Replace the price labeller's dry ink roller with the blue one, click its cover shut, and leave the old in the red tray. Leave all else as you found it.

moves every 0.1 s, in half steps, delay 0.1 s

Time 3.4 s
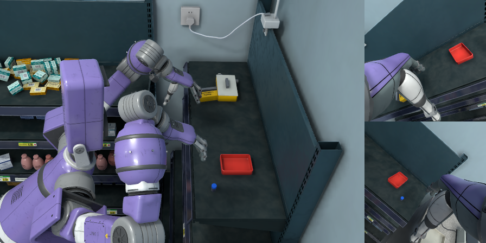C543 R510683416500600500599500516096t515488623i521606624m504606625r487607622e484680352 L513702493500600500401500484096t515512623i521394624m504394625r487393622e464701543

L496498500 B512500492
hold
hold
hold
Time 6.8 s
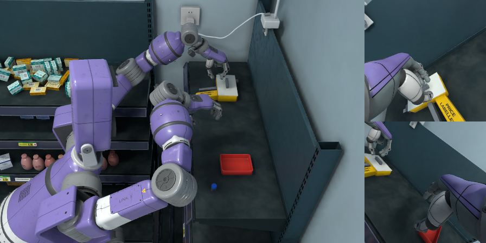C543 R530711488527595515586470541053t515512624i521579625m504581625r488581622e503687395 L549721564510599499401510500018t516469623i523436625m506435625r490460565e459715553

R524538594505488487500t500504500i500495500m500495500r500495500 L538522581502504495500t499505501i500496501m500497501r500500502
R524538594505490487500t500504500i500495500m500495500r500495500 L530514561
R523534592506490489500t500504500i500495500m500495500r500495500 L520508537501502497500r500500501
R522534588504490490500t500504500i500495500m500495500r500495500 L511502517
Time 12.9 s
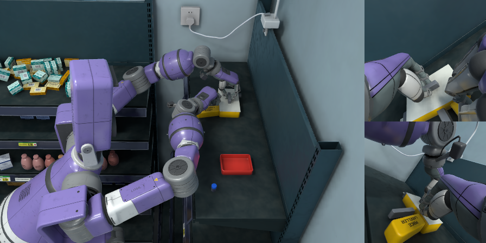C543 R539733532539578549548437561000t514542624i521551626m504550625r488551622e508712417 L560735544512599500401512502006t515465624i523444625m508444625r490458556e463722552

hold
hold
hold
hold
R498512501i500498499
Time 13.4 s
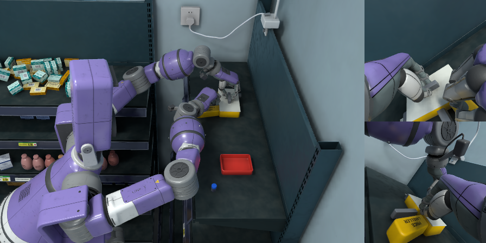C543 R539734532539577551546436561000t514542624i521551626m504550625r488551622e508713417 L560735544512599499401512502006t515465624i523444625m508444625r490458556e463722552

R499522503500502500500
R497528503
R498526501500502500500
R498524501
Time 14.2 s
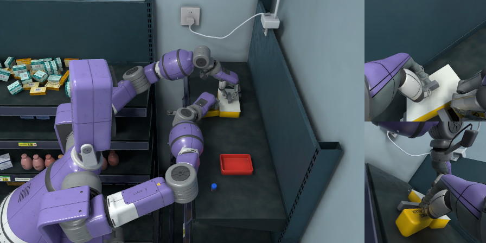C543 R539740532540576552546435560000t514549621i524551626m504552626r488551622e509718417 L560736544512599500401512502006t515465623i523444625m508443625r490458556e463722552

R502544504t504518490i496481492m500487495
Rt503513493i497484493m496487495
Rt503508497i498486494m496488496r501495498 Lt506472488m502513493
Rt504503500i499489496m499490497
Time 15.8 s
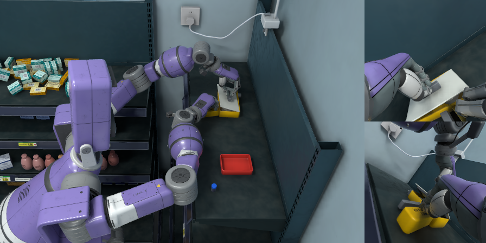C543 R538740532542574552545433559000t512551621i521551626m504556627r487549622e509719417 L559730544513599500401513502001t517461623i523447625m507444625r490457555e464720551

L504504505
L509494505
L514482507m496517490
L517476525
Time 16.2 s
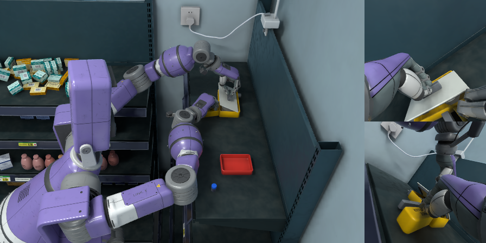C543 R538740532542574552545433559000t512551621i521551626m504556627r487549622e509719417 L560727545513599500401513502000t515459622i524448625m507444626r490457555e466719550

L517478547m496519488
L510488570
L502498582
L490502591t502479490i497510495
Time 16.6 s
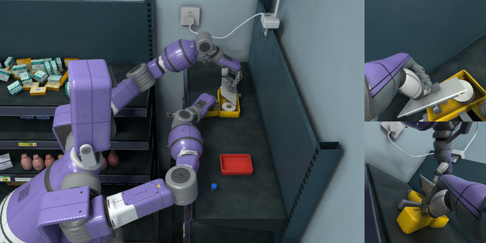C543 R538740532542574552545433559000t512551621i521551626m504556627r487549622e509719417 L561724559512599499401512502000t516459622i524449625m508444627r490457555e469715547

L481506584
L459506573e466492523
L442506557m497520487e445504538
L427506544e430518545
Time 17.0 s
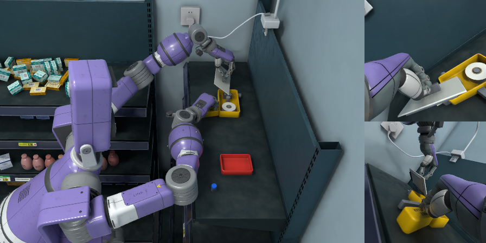C543 R538740532542574552545433559000t512551621i521551626m504556627r487549622e509719417 L550725573513599500401513502000t515458622i523449624m506444626r490457555e462714551

L425510529e425528542
L433524522e429528536
L447536518
L472548512
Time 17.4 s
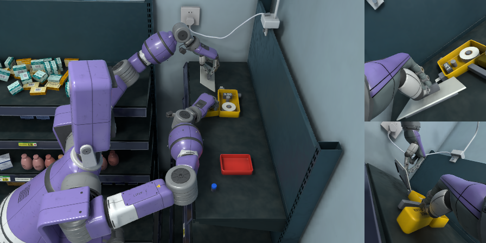C543 R538740532542574552545433559000t512551621i521551626m504556627r487549622e509719417 L536730576513599500401513502000t514458622i522449624m505444626r490457555e447720559

L492554506
L502548504
L503532503
L501528502t505477489i498511495m500515491
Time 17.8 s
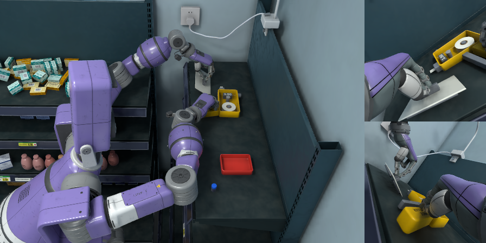C543 R538740532542574552545433559000t512551621i521551626m504556627r487549622e509719417 L535736577514599499401514502000t513460623i522450623m505445626r490457555e442723561

L503530501
L503528501t504480491i499507497m500513493
L501520502t504480492i498508497m499514493r500500501
L499518503t504479491m499514493
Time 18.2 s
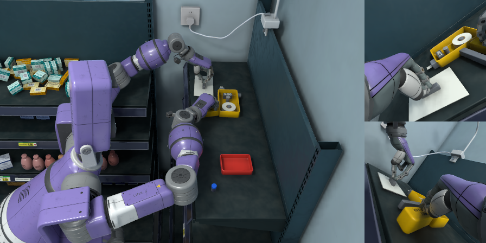C543 R538740532542574552545433559000t512551621i521551626m504556627r487549622e509719417 L535740576513599499401513502000t513457622i523452623m505445626r490457556e440725561

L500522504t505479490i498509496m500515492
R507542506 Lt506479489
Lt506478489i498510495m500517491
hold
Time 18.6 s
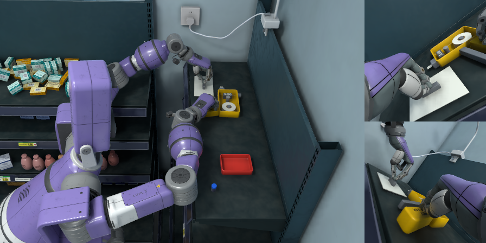C543 R538740532542574552545433559000t512551621i521551626m504556628r487549622e509719417 L534740577514599500401514502000t513453620i523453623m508445626r490457556e439725561

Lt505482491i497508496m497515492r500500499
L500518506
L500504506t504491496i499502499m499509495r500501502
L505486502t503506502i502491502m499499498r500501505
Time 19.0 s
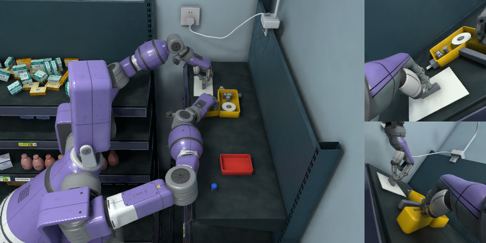C543 R538740532542574552545433559000t512551621i521551626m504556628r487549622e509719417 L534740576513599500401513502000t513452620i522453623m507446625r490457556e439725561

L521462489499502503500t503517504i503484502m499491499r500503507
L541450474500506500500t502518504i500486502m500491500r500502507
L565470453500512500500i500490501r500501505
L581496440500516500500m500497501r500500503
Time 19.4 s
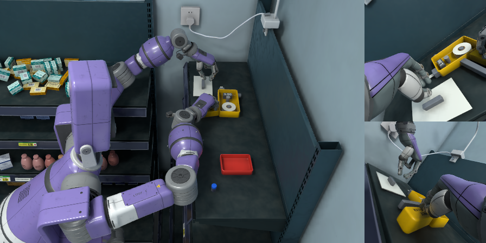C543 R538740532542574552545433559000t512551621i521551626m504556628r487549622e509719417 L541731570513599499401513507017t515469624i524438625m506437625r490460564e449722558

L586510436499516498500i500498500e566490470
L580510443501514497500r500500501
L560508457499510498500
L541508474499508498500
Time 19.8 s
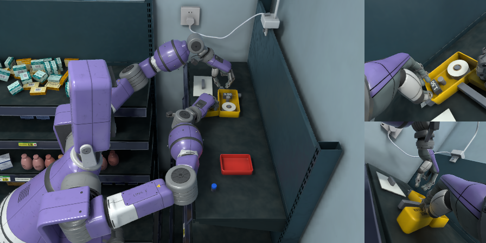C543 R538740532541574552545433559000t512551621i521551626m504556627r487549622e509719417 L557733557514599497403514518020t515471624i524436625m506436625r490460566e462720552

L523506488
hold
hold
hold
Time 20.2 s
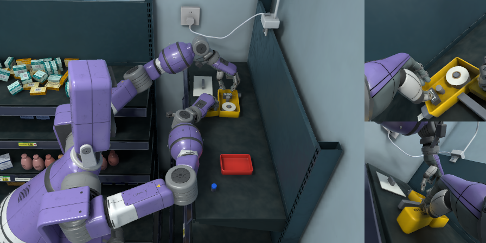C543 R538740532542574552545433559000t512551621i521551626m504556627r487549622e509719417 L559733556514599497403515519020t515471624i524436625m506436625r490460566e464720551

hold
hold
L506506508
L508508510
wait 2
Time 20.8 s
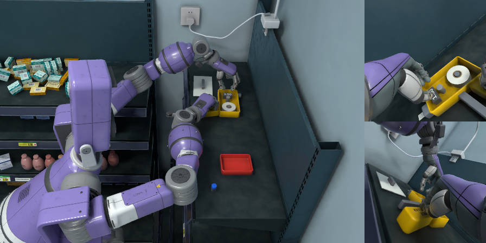C543 R538740532542574552545433559000t512551621i521551626m504556627r487549622e509719417 L559733557514599497403515519020t515471624i524436625m506436625r490460566e465720550

hold
L504512494
L504520483
L504528479
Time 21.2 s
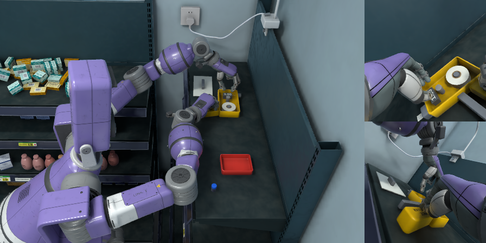C543 R538740532542574552545433559000t512551621i521551626m504556627r487549622e509719417 L559735554515599498403515519020t515471624i524436625m506436625r490460566e464721551

L504534479
L505532485
L503528497
L504524505
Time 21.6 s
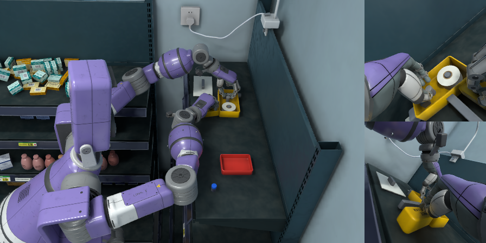C543 R538740532542574552545433559000t512551621i521551626m504556627r487549622e509719417 L559740551514599498403515519020t515471624i524436625m506436625r490460566e462725552

L504522505
L505516502
hold
hold
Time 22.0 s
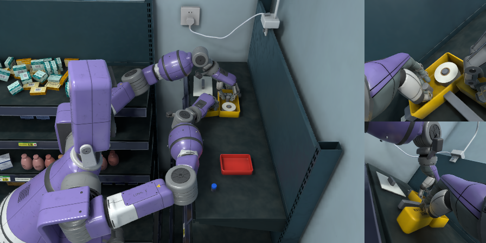C543 R538740532542574552545433559000t512551621i521551626m504556627r487549622e509719417 L559743551514599497403515519020t515471624i524436625m506436625r490460566e461726553

L504504505
Lt500497500i500503500m500503500
Lt500495500i500505500m500505500
Lt500495500i500505500m500505500
Lt500495500i500505500m500505500
Lt500501500i500505500m500500499
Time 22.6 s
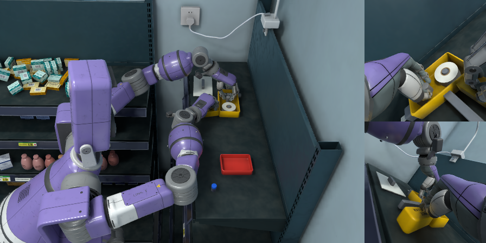C543 R538740532542574552545433559000t512551621i521551626m504556627r487549622e509719417 L559742551514599497403515519013t515468625i524440626m506439626r490460566e462726553

Lt501493498i499503499m500504498r500500499
Lt501486495i498505497m499507496r500500497
hold
Li499505498m500506498r500500497
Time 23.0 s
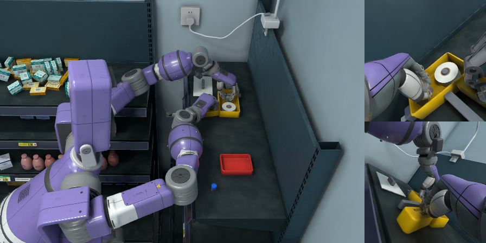C543 R538740532542574552545433559000t512551621i521551626m504556627r487549622e509719417 L559743551514599497403515519010t515466624i523441625m506441625r490460564e461726553

Li499506498r500500497
hold
Lr500500497
hold
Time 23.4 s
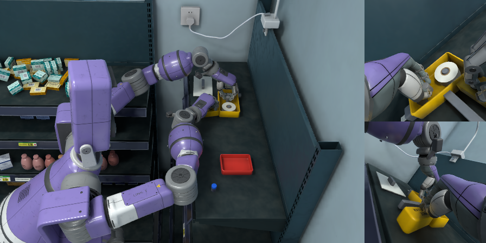C543 R538740532542574552545433559000t512551621i521551626m504556627r487549622e509719417 L559743551514599497403515519010t515466624i524441625m507440625r490460560e461726553

Lm499507497r500499497
L505498502
L505492502
L505488502r500499498
L504488505
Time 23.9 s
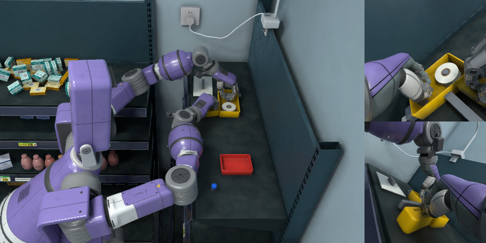C543 R538740532542574552545433559000t512551621i521551626m504556627r487549622e509719417 L559741551514599497403515519010t515466624i524441625m506441625r490459558e462725552

L504482505
L505474502t500486496i499507498m500507497r500499499
L505472502t501484495i499508498m500508497
L504474505t501483494i499508497m500509496
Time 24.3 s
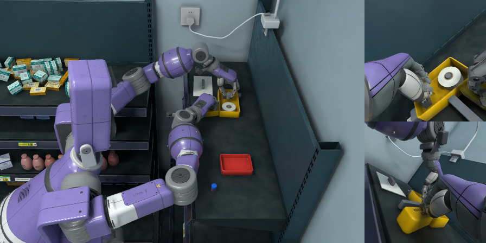C543 R538740532542574552545433559000t512551621i521551626m504556627r487549622e509719417 L559736551514599497403515519010t515466624i524441625m506441625r490457556e464722551

L504484505
Lt501486495i498507498m500508497
Lt500488496i498505498m500506497
hold
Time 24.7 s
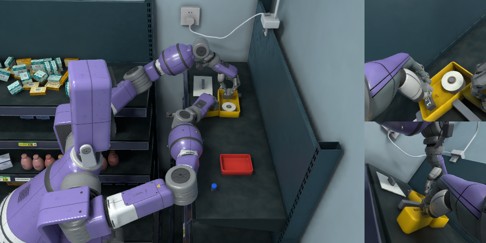C543 R538740532542574552545433559000t512551621i521551626m504556627r487549622e509719417 L559732551514599497403515519010t515466624i524441625m506441625r490457555e464721551

R507540506
R507526506 Lt501488496
R507508506
R506476500496502506500 L503504503
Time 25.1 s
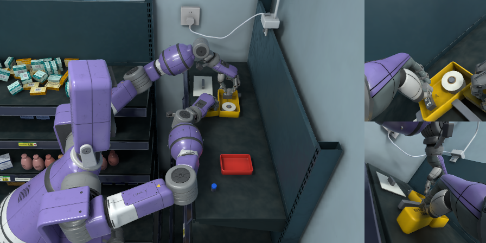C543 R538740532540576552546434560000t512549621i521550626m504554627r488548621e509718417 L559733551514599497403514519010t515466624i523441625m507440625r490457555e464721551

R504444488
R500436452499506503500t504498501i500499499m500497497r500503500
R498454416497510503500t504499501 L499496498
R499476399496512506500t504500500i500498499 L500486496
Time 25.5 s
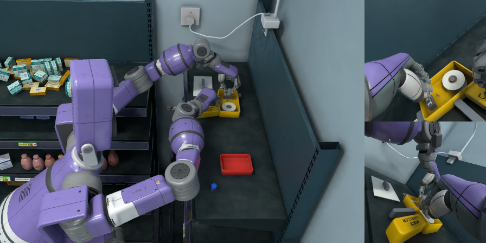C543 R539729523541577548550437559000t512546622i521549625m503552626r488549621e510709409 L560733552514599497403515519010t515466624i523441625m507440625r490457555e464721551

R499486394496512506500t504502500i499497499m501496498 L502474488
R498488392496512506500t504503499i499496498m501495498 L499472461e502482499
R498490392495514504500t504505499i499495498 L498480427
R497490390495514504500t504498501i500499499m500496498 L498492403
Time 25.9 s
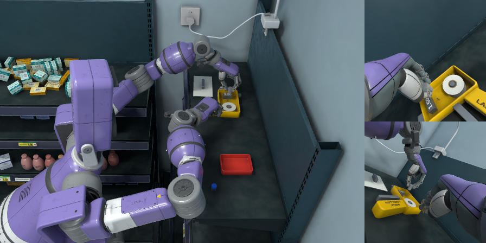C543 R539727500542580543558440555000t512547622i521548625m504552627r488550621e511705390 L559727543514599497403515519010t515466624i523441625m507440625r490457555e465718550

R498490392496512506500t503496501i500501500m500498498r500501500e486476410 L499502394t501486495i499506498m499507497
R501490393496512506500t503495501m500498499 L498506392t501484495i499507498m499508497
R500488392496514506500t502497501i501501501m500498499 L497506390t502482494i499508498m499509497
R499490394496514506500t502498500 L496506393
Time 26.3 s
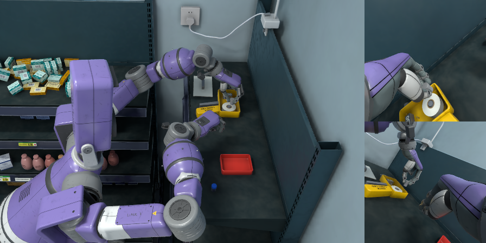C543 R538724477543582537565443551000t512545622i521548625m503552626r488551621e508702371 L559728521514599498403515519009t515465624i524441625m506440625r490457555e467719549

R498490392495514504500 L498506392e526492480
R498490392495512504500 L498506392t501484494m500509496
R499488394496512506500 L498504392
R499488394496514506500e450496417 L497504390
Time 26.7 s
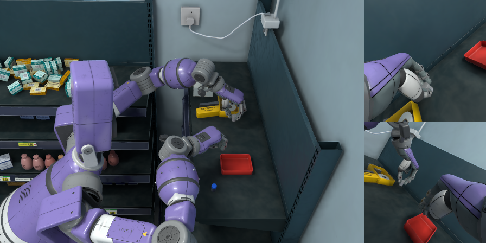C543 R538723457544584532570446547000t512545621i522549625m503552626r488551621e500702352 L559729501514599497403514519009t515465624i524441625m505441626r490457555e474718543

R499490394496514506500e444498417 L497506390
R500490396495512504500 L497506395t501485495m500508496
R500492396495512504500 L497506395t500489497i499506498m500506497
R499490394496512506500 L499506399
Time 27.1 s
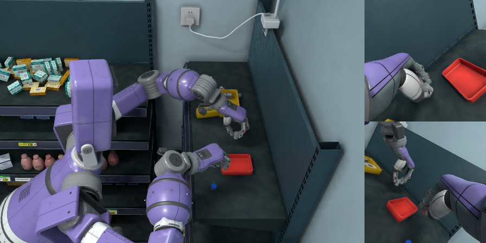C543 R538720434544586525576450541000t512545621i522549625m503552626r488551621e488704335 L558730478514599497403514519009t515465624i524442625m506441625r490457555e483716533

R499488394496514506500 L498508408
R500488396495514504500 L499516435i499505498
R498490397495512504500 L500520463
R498490403498512505500 L500514485
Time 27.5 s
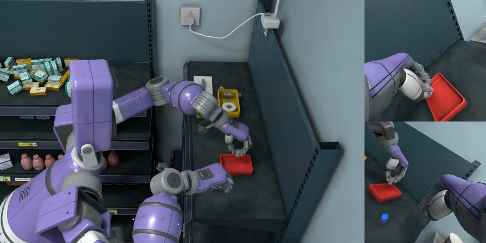C543 R538718409542589518582454534000t512545621i522549625m503552626r488551621e474710323 L558733460514599497403514519010t514466624i524442625m506441625r490457555e489716525

R500490413498512505500 L500506496
R501494435497508503500
R501496456i500501500
R500498478498502501500
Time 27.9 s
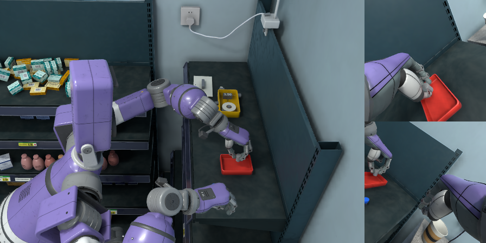C543 R538716395541590515585456530000t512545621i522549625m503552626r488551621e465715318 L558734460514599497403515519010t514466624i524442625m506441625r490457555e489717525

Rt501497501
R501500502m501498499
hold
hold
